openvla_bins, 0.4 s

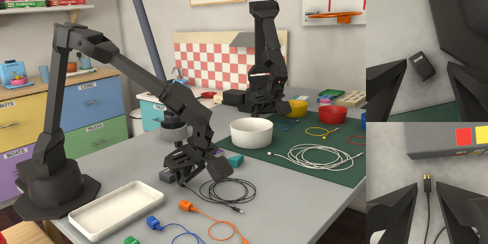R 2 155 839, -20 80 56, 74 -25 63, 20. L 304 -39 1313, -22 63 75, 86 -23 45, 44. Camera 436, -8 -94 -33

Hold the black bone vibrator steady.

128 128 128 128 128 128 78 128 131 129 128 128 128 168
